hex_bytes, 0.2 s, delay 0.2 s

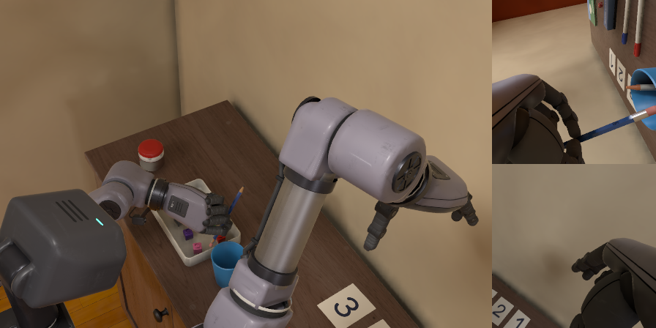R 217 669 537, 0 100 2, 81 -1 58, 96, tips 15 -12 123, 26 105 124, 5 106 125, -16 106 122, -40 102 103. L -7 1082 873, 83 41 38, -49 20 85, 0, tips 16 -37 108, 21 -52 110, 5 -44 65, -12 -42 58, -28 -40 53. Base. Camera 1257, 2 73 69, 100 -2 0

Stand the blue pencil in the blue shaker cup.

8008008008008008000008008008008008008008008008008008008008008008007E875480B9357A594BFF5800800800800800800800800800800800800800800800800800800
